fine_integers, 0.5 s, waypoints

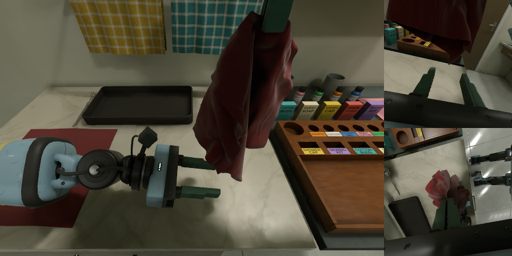R 420 -80 1169, -1 -2 -100, -100 1 1, 2. L 392 -40 896, 0 -98 -18, -100 0 1, 50. Base. Head 0 45. Camera 227 0 1206, 71 0 -71, 0 -100 0
42010,-8043,116928,21991,-22157,155,195,39195,-4026,89612,13473,-13372,11082,4956,0,0,0,12,7840

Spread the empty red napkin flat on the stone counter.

42006,-8034,117105,21997,-22158,162,166,38996,-5325,89502,13450,-13344,11097,4956,-18,0,0,10,7840
